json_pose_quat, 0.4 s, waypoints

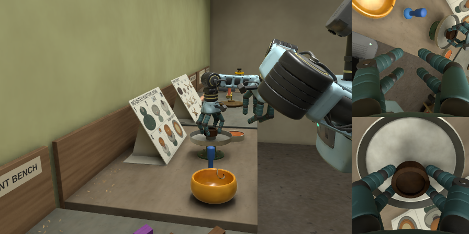R 490 -333 112, 0 0 -100, 67 74 0, 45, tips 20 -30 130, 19 31 131, -19 31 131, -19 -31 131. L 323 -12 263, 27 -46 -85, 42 -74 53, 22, tips 18 19 131, 19 -19 132, -19 -19 131, -19 19 131. Camera 353 933 482, 22 -95 -23, -98 -22 -2
{"right": {"position": [0.490, -0.333, 0.112], "rotation": [0.001, -0.358, -0.934, 0.001], "gripper": 0.045, "thumb": [0.020, -0.030, 0.130], "index": [0.019, 0.031, 0.131], "middle": [-0.019, 0.031, 0.131], "ring": [-0.019, -0.031, 0.131]}, "left": {"position": [0.323, -0.012, 0.263], "rotation": [0.265, 0.929, 0.246, 0.075], "gripper": 0.022, "thumb": [0.018, 0.019, 0.131], "index": [0.019, -0.019, 0.132], "middle": [-0.019, -0.019, 0.131], "ring": [-0.019, 0.019, 0.131]}}

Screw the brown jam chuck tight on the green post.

{"right": {"position": [0.490, -0.332, 0.113], "rotation": [0.001, 0.060, -0.998, 0.000], "gripper": 0.061, "thumb": [0.019, -0.038, 0.131], "index": [0.019, 0.039, 0.131], "middle": [-0.019, 0.038, 0.131], "ring": [-0.019, -0.038, 0.131]}, "left": {"position": [0.323, -0.013, 0.262], "rotation": [0.268, 0.928, 0.249, 0.073], "thumb": [0.018, 0.020, 0.131], "ring": [-0.019, 0.020, 0.131]}}
